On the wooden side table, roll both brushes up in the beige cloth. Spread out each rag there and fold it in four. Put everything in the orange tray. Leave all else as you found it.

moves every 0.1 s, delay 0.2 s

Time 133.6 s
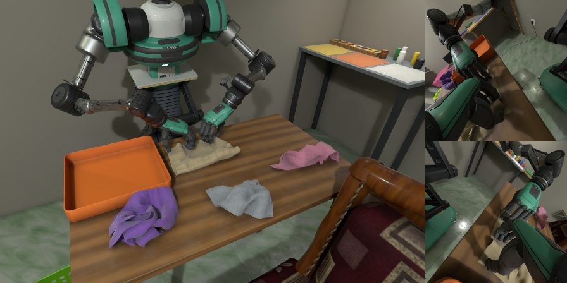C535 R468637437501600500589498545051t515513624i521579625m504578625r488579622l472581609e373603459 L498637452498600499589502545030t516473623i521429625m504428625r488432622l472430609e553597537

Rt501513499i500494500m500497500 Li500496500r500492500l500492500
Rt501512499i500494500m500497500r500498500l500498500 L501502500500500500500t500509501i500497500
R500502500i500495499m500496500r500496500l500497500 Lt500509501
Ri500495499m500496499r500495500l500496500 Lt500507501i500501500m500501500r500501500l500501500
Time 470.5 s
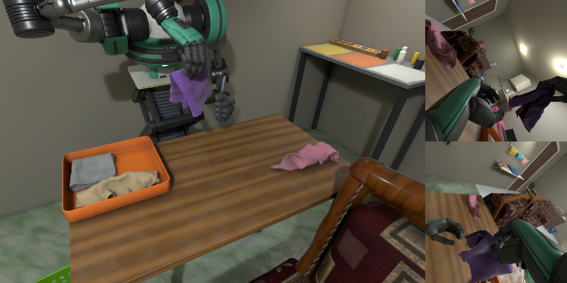C535 R484565425501600500588499453001t515542622i521558625m504558624r488554622l473556609e378533437 L497599442441471425421500562022t515471624i521434625m504434625r487434622l472431609e505622577

L489500497495494503500t500500501
Le501501497
Le517501500
Le522502500
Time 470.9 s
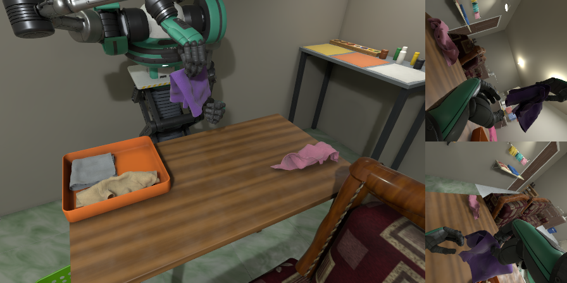C535 R483565425501600500588499453001t515542622i521558625m504558624r488554622l473556609e378533437 L491599440452460422415500552022t515471624i521435625m504434625r487435621l472432609e489623574

Le521501499
Lt500500499e523501499
Le526500498
Le529500496
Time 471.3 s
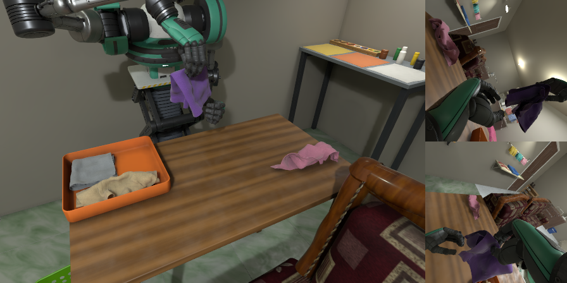C535 R484565425501600500588499453001t515542622i521558625m504558624r488554622l473556609e378533437 L491599440453460422414500552022t515472625i521435625m504434625r487435622l472432609e498623573

Le532498495
L497500499499499501500t500499500e524499492
L490500497496495503500t500494499i500502500m500501500e505502487
L486499495494492504500t500499500i500499500m500501500l500501500e488505484
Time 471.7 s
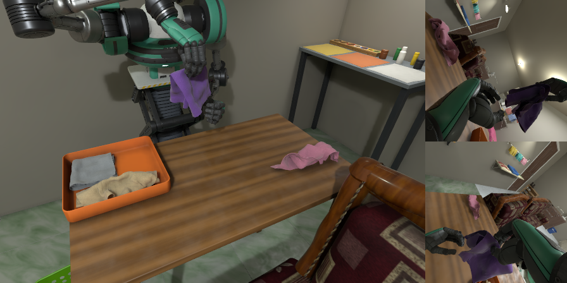C535 R484565425501600500588499453001t515542622i521558625m504558624r488554622l473556609e378533437 L491599440453460422414500552022t515472624i521435625m504434625r487435622l472432609e509623571

L485497495493492503500t500496500i500502500m500502500e483505485
L489498497495495502500t500502501i500500501m500501500
L494499499
Li500499500
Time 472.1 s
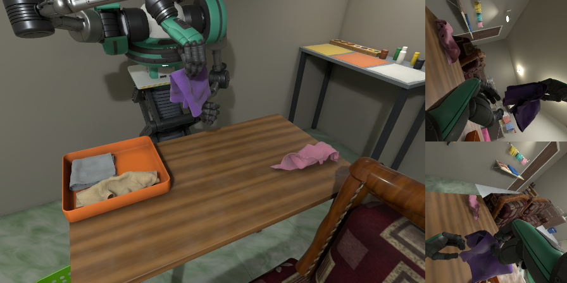C535 R484565425501600500588499453001t515542622i521558625m504558624r488554622l473556609e378533437 L487598439461452421410500544018t515469624i521436625m504435625r487435621l472433609e506624566

hold
hold
hold
L498497496499500500500i500501500r500501500
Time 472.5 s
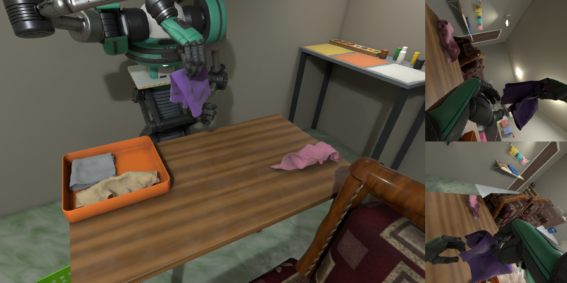C535 R484565425501600500588499453001t515542622i521558625m504558624r488554622l473556609e378533437 L485598439463451421410500543019t515470625i521435625m504436625r487435621l472433609e504625565

L496494492t500499500i500502500m500501500r500502500l500501500
L494491489t500495499
L494491489t500499500
L495491490
L496491491
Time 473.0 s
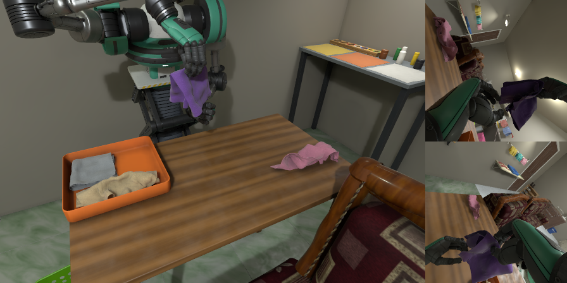C535 R484565425501600500588499453001t515542622i521558625m504558624r488554622l473556609e378533437 L483596435463450422410500543016t515468624i521437625m504437625r487437621l472434609e501625561

L496491492
L496492493
L497494494
L498495496
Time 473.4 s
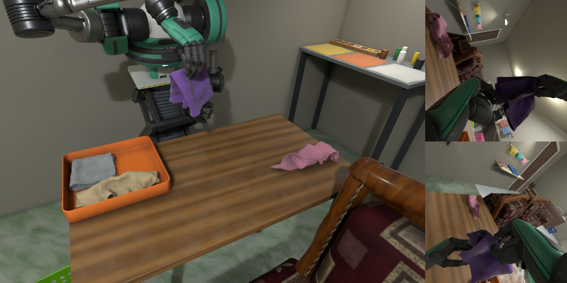C535 R484565425501600500588499453001t515542622i521558625m504558624r488554622l473556609e378533437 L482592432463450422410500543017t515469624i521437625m504437625r487437621l472434609e498626558

L499497498
hold
hold
hold
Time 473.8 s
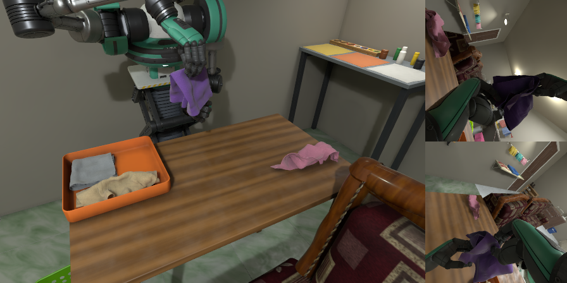C535 R484565425501600500588499453001t515542622i521558625m504558624r488554622l473556609e378533437 L481591430463450422410500543017t515469624i521437625m504437625r487437621l472434609e497626557

Lt500499500i500501500m500501500r500501500l500502500
Lt500497499r500506500l500506500
Lt501492498i500503499m500502499
Lt501489497i500505498m500503499l501504500
hold
Li500503499
Lt500497499i500502500r500501500l500501500
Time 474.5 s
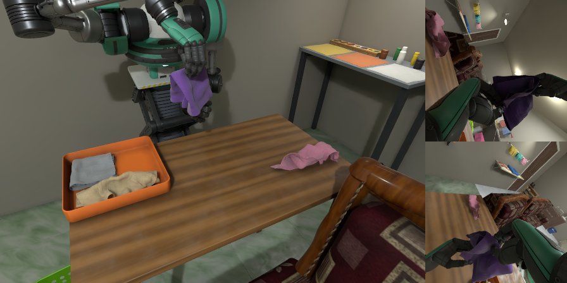C535 R484565425501600500588499453001t515542622i521558625m504558624r488554622l473556609e378533437 L481591430463450422410500543005t516460622i521442624m504440624r487442621l472440609e497626557

hold
Lm500501500l500501500
Li500502500r500501500l500501500
hold
Lt500498500m500501500r500501500l500501500
Lt500497499i500502499l500501500
Lm500501500r500501500l500501500
Li500503499m500501500r500501500l500501500
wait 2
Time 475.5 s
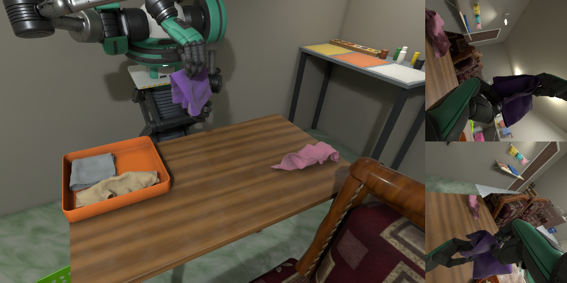C535 R484565425501600500588499453001t515542622i521558625m504558624r488554622l473556609e378533437 L481591430463450422410500543000t516457622i521444624m504443624r487445621l472443609e497626557

hold
L502500502
L505500504
L507500507500501500500
L508500508501502499500
L509500508
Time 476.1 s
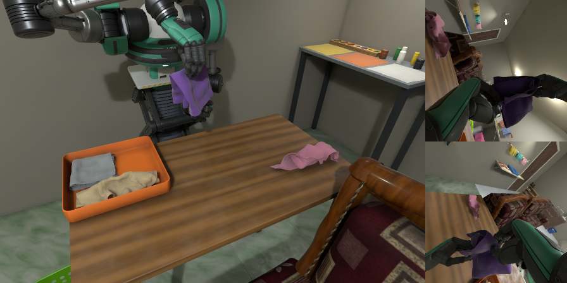C535 R484565425501600500588499453001t515542622i521558625m504558624r488554622l473556609e378533437 L482591431463450422410500543000t516457622i521444624m504443624r487445621l472443609e498626558

L509499509501502499500
L509499509501502500500
L509499510501502500500
L510498510501502499500
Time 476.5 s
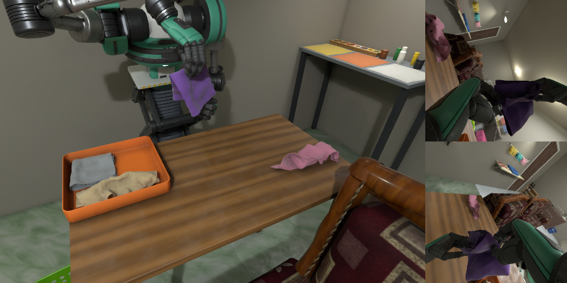C535 R484565425501600500588499453001t515542622i521558625m504558624r488554622l473556609e378533437 L486591435460452422411500546000t516457622i521444624m504443624r487445621l472443609e502625563

L509498511501503499500
L508498510502503499500
L506498508
L503498504
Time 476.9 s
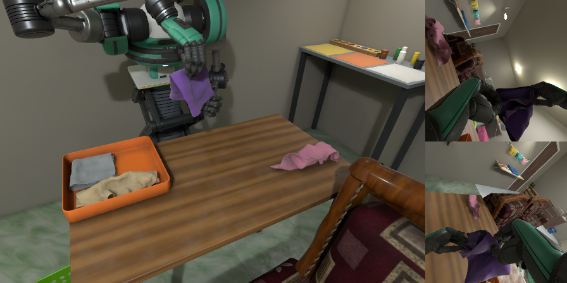C535 R484565425501600500588499453001t515542622i521558625m504558624r488554622l473556609e378533437 L490590439457454423413500549000t516457621i521444624m504443624r487445621l472443609e505624568

L501499502500501500500
hold
hold
hold
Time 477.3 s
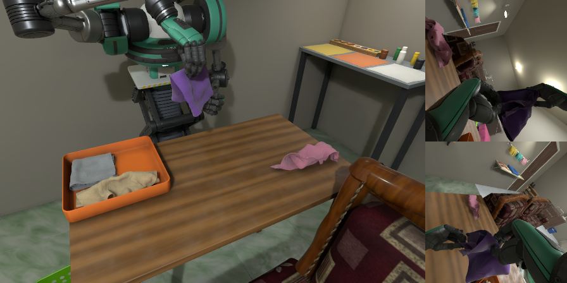C535 R484565425501600500588499453001t515542622i521558625m504558624r488554622l473556609e378533437 L490590440456454423413500550000t516457621i521444624m504443624r487445621l472443609e506624570

L500500500
hold
hold
hold
L502500502
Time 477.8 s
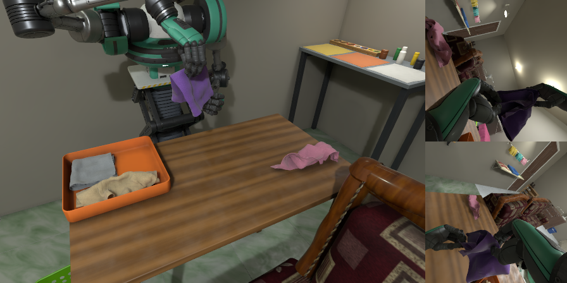C535 R484565425501600500588499453001t515542622i521558625m504558624r488554622l473556609e378533437 L490590440456454423413500550000t516457621i521444624m504443624r487445621l472443609e506624570

L504500504
L505500506
L505500507
L504500506
L503500504
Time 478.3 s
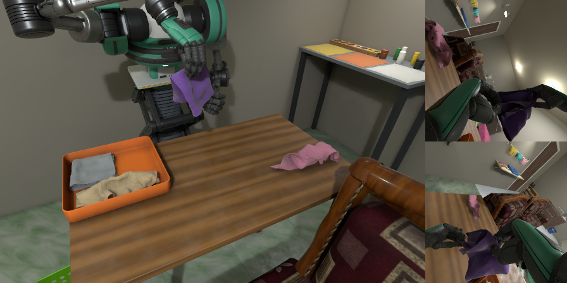C535 R484565425501600500588499453001t515542622i521558625m504558624r488554622l473556609e378533437 L492590442456454423413500550000t516457621i521444624m504443624r487445621l472443609e508623572

hold
hold
hold
hold
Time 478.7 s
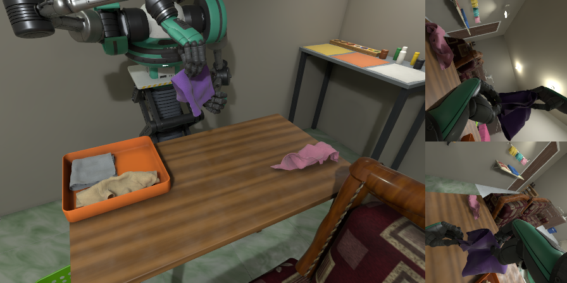C535 R484565425501600500588499453001t516542622i521558625m504558624r488554622l473556609e378533437 L493590443456454423413500550000t516457621i521444624m504443624r487445621l472443609e509623573

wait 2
L501500501t500500501i500501500r500499500l500499500
Lt500507502i500497501m500497501r500495500l500495500
L501501502t500512503i500493501m500494501r500491500l500494500
L501501502500500499500t500509502i500495501m500496501r500494500l500494500
L505505505502503498500t500508501i500495500m500496500r500494500l500494500
L510510509504505497500t500503500i500498500r500498500l500496500
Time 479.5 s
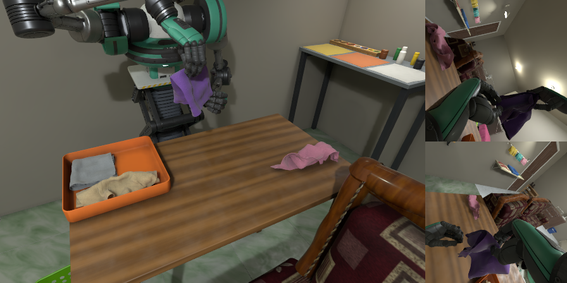C535 R484565425501600500588499453001t515542622i521558625m504558624r488554622l473556609e378533437 L493591443455455423413500550013t515466624i521438625m504438625r487438621l472437609e509622573

L515514512507508496500t500504500i500497500m500497500r500497500l500496500
L517514513508510495500
L517510510508510494500i500498500m500498500r500498500
L515506507508509493500t500502500i500498500l500499500
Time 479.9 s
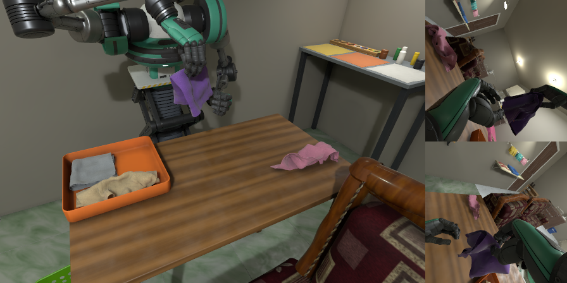C535 R484565425501600500588499453001t515542622i521558625m504558624r488554622l473556609e378533437 L498596448445464424419500558020t515471624i521435625m504435625r487435621l472432609e521618579

L514503505508508493500i500499500m500499500r500499500
L514502504508508493500i500499500m500499500r500499500l500499500
L513501502508508493500t500501500
L512500501507507493500t500501500i500499500m500499500r500499500l500499500
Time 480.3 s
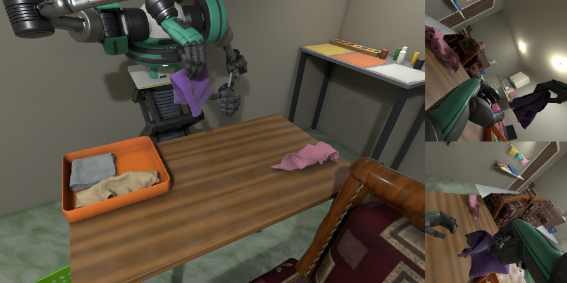C535 R484565425501600500588499453001t515542622i521558625m504558624r488554622l473556609e378533437 L504598450434478428426500568024t515472624i521434625m504434625r487433621l472432609e532611583

L510500500506505494500
L507500500505504495500t500501500
L504500500
hold
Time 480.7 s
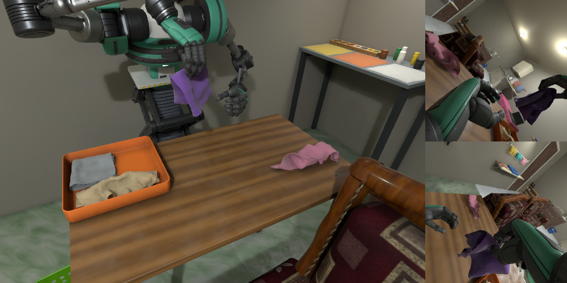C535 R484565425501600500588499453001t515542622i521558625m504558624r488554622l473556609e378533437 L508599450427490433432500574025t515473624i521433625m504433625r487432621l472431609e537607584

hold
hold
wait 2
R497505502499496500500
R494511503499491500500
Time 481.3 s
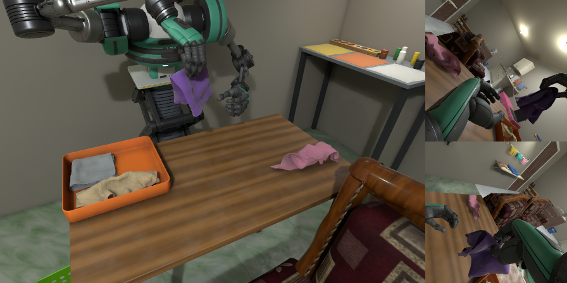C535 R484565425501600500588499453001t515542622i521558625m504558624r488554622l473556609e378533437 L508599450426491433433500574026t515474624i521433625m504433625r487432621l472431609e537607584

R491518503498486500500
R489521504498484500500
R487524504498482500500
R485526504498481499500
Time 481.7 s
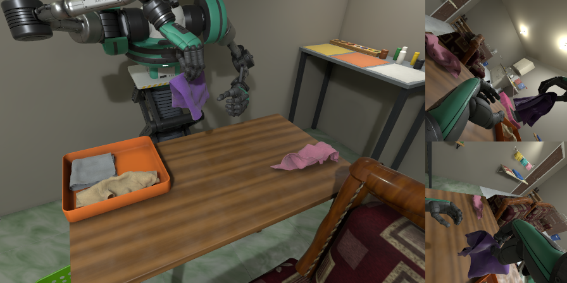C535 R481570426501600498594498466001t515542622i521558625m504558624r488554622l473556609e373538438 L508599450426491433433500574026t515474624i521433625m504433625r487432621l472431609e537607584

R484527504498481498500
R484528504498482498500
R484530503498481498500
R483533503497480497500
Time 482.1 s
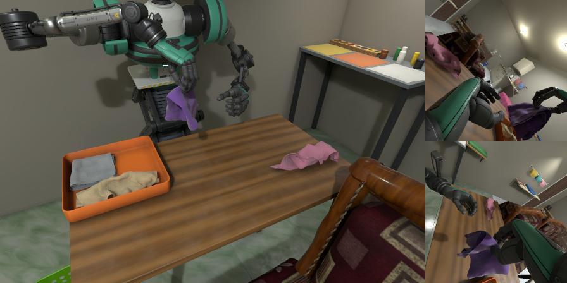C535 R475580428504600495600496491001t516542622i521558625m504558624r488554622l473556609e365545440 L508599450426491433433500574026t515474624i521433625m504433625r487432621l472431609e537607584

R481536502497480496500
R479536502498481496500
R479533500499484496500e482511512
R479528498500488495500e484507512
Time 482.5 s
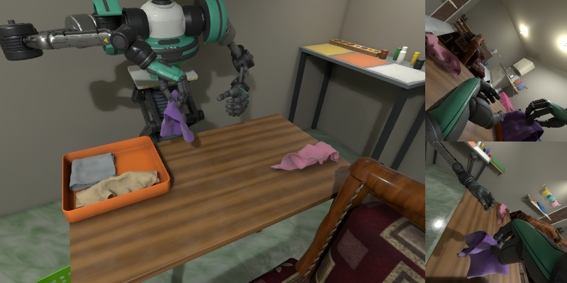C535 R468594429510599493598491518001t516542622i521558625m504557624r488554622l473556609e358553444 L508599450426491433433500574026t515474624i521433625m504433625r487432621l472431609e537607584

R480521496501494495500
R480516495501498495500
R480511494501500495500
R479509493502500494500
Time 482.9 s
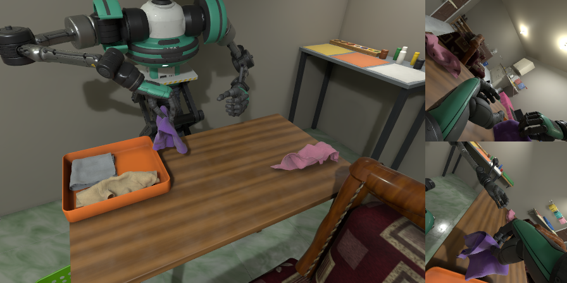C535 R460605428518598495594484531001t516542622i521558625m504557624r488554622l473556609e351555449 L508599450426491433433500574026t515474624i521433625m504433625r487432621l472431609e537607584

R479508493502500494500
R480508493502500494500
R481509492502499494500
R481509492503500494500
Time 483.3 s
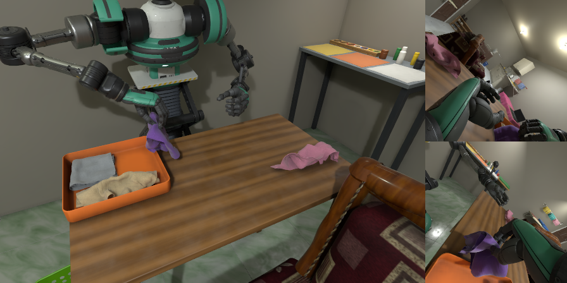C535 R452608425526596497592476531001t516542622i521558625m504557624r488554622l473556609e345556456 L508599450426491433433500574026t515474624i521433625m504433625r487432621l472431609e537607584

R482510492503500494500
R483511493503500494500
R484513493503500494500
R484514493503501494500
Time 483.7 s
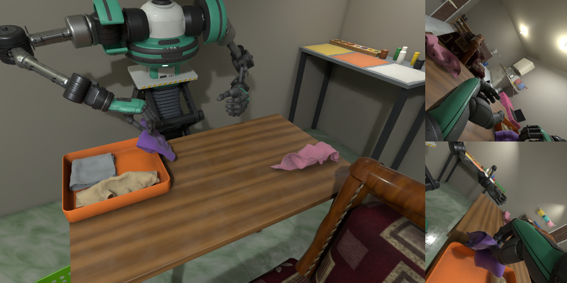C535 R445612422535594501589467530001t516542622i521558625m504557624r488554622l473556609e342557459 L508599450426491433433500574026t515474624i521433625m504433625r487432621l472431609e537607584

R484514493503501494500
R484514493503501495500
R485513493503501496500
R485513493503500496500
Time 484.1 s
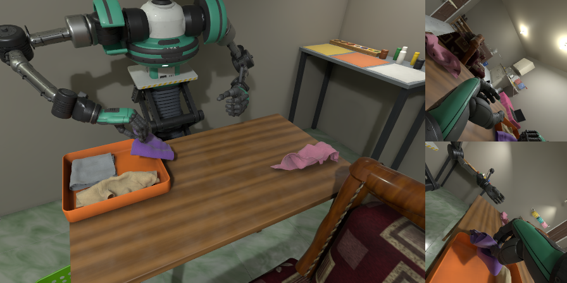C535 R439617419543590504586458528001t516542622i521558625m504557624r488554622l473556609e340557461 L508599450426491433433500574026t515474624i521433625m504433625r487432621l472431609e537607584

R485513493503499497500
R484513492503499498500
R484512492504498499500
R484511492504498499500
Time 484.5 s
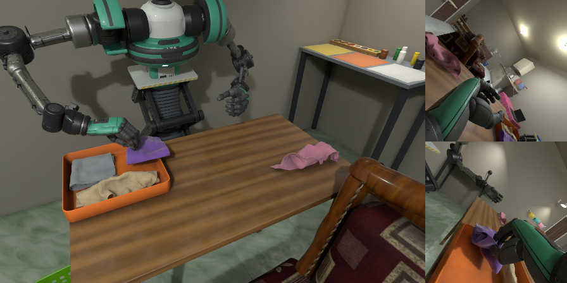C535 R433623417547588508584452526001t516542622i521558625m504557624r488554622l473556609e341559460 L508599450426491433433500574026t515474624i521433625m504433625r487432621l472431609e537607584

R484510492504498500500
R485508493
R487505494501499501500
R489503494500500502500
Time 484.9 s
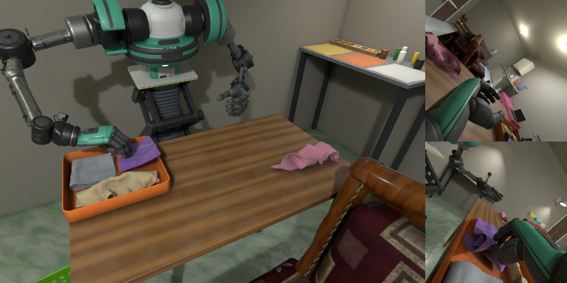C535 R427627414548587513583450525001t516542622i521558625m504557624r488554622l473556609e342560459 L508599450426491433433500574026t515474624i521433625m504433625r487432621l472431609e537607584

R490502494499500503500
R490502495499500504500
R491501496499500504500
R494500497499500504500
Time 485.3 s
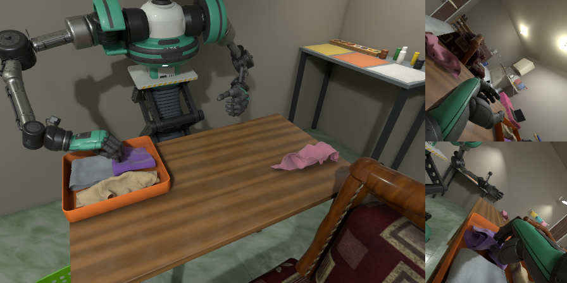C535 R422629411545588514584453526001t516542622i521558625m504557624r488554622l473556609e343561458 L508599450426491433433500574026t515474624i521433625m504433625r487432621l472431609e537607584

R497500498
hold
hold
hold
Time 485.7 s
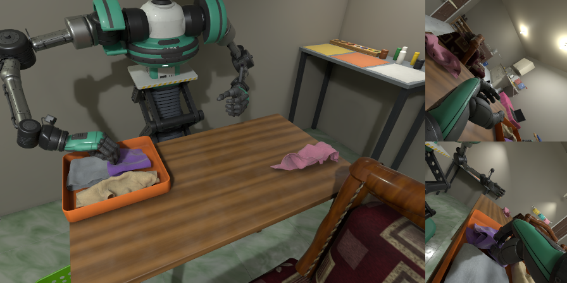C535 R419629410542590513586456526001t516542622i521558625m504557624r488554622l473556609e343560459 L508599450426491433433500574026t515474624i521433625m504433625r487432621l472431609e537607584

hold
hold
R501499501
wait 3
R501501500
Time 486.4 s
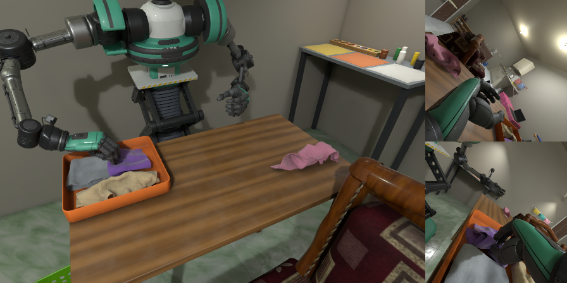C535 R420629410542590513586456526001t516542622i521558625m504557624r488554622l473556609e343560459 L508599450426491433433500574026t515474624i521433625m504433625r487432621l472431609e537607584

R502503501500501499500
R503505501
R503505501500501499500
R503505501500501499500
R504505502
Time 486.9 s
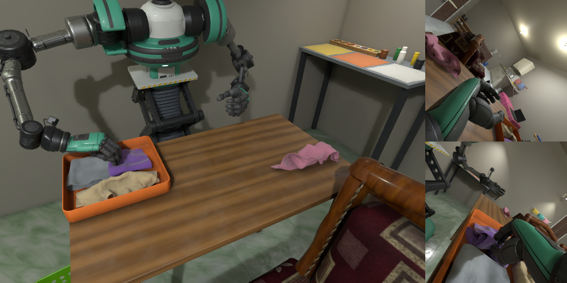C535 R421630410543590513586456525001t516542622i521558625m504557624r488554622l473556609e343561458 L508599450426491433433500574026t515474624i521433625m504433625r487432621l472431609e537607584

R504504502
R504503501500501500500
R504503501
R505503501499501501500
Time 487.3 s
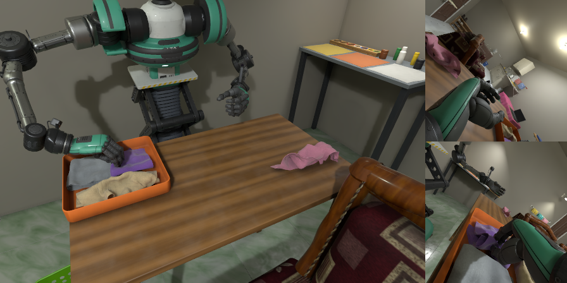C535 R422632411543589512586455524001t516542622i521558625m504557624r488554622l473556609e343561458 L508599450426491433433500574026t515474624i521433625m504433625r487432621l472431609e537607584

R504503501
R503502501500501501500
hold
hold
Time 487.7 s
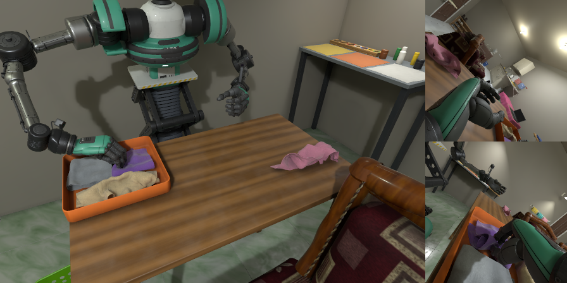C535 R424634411543590511587456523000t516542622i521558625m504557624r488554622l473556609e344562458 L508599450426491433433500574026t515474624i521433625m504433625r487432621l472431609e537607584

R500500500
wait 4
Rt500502500i500497499m500499500r500501500l500501500
R500499500499500501500t499495501i500501499m500502500r500505500l499505501
Rt499491502i500503500m500503501r500507500l500507500
Rt499491502m500503501l500506500
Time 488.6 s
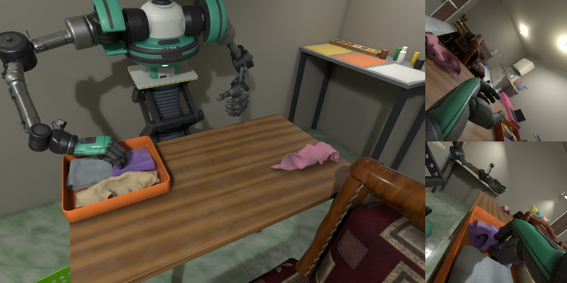C535 R424634411542590511587457523002t516541623i521558625m504558625r488555622l473558609e343562458 L508599450426491433433500574026t515474624i521433625m504433625r487432621l472431609e537607584

R499499500500500501500t500492501i500505501m500504501r500506500l500505500
R499499499i500503500m500503500r500503500
R499498499499500502500t500495500i500504500m500504500r500505500l500504500
R499497499499500502500t500498500i500501500m500502500r500502500l500502500
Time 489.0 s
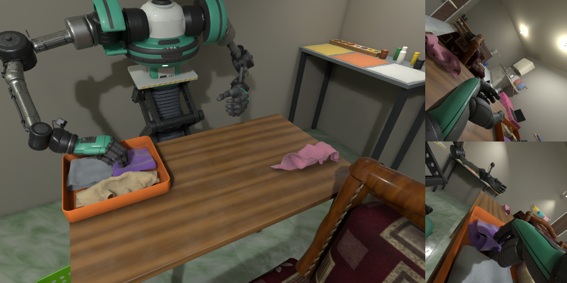C535 R424634411541591511588458523015t515532624i521562625m504562626r488562622l472564609e343561458 L508599450426491433433500574026t515474624i521433625m504433625r487432621l472431609e537607584

R497494499499500503500t500497500i500503500m500503500r500503500l500503500
R494491498499500503500m500503500r500502500
R493486497499500504500t500497500i500503500r500502500l500503500
R492482497499500505500m500502500r500502500
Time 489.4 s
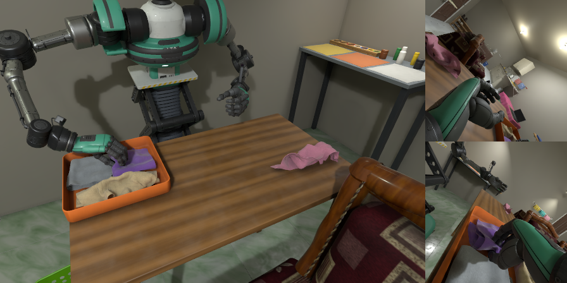C535 R422632410537592509589461524023t515528624i521566625m504566625r488566622l472568609e342560459 L508599450426491433433500574026t515474624i521433625m504433625r487432621l472431609e537607584

R492480497498499507500i500502500l500502500
R491481497498499508500t500498500m500502500r500502500
R492481498498499509500m500501500l500501500
R492481499498499509500i500501500m500501500l500501500
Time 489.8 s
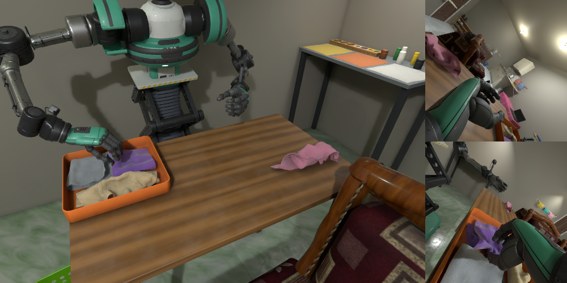C535 R419624409529595507592470526027t515526624i521568625m504568625r487568622l472570609e340557461 L508599450426491433433500574026t515474624i521433625m504433625r487432621l472431609e537607584

R493483500498498508500l500501500
R494486500498498507500
hold
R499497500
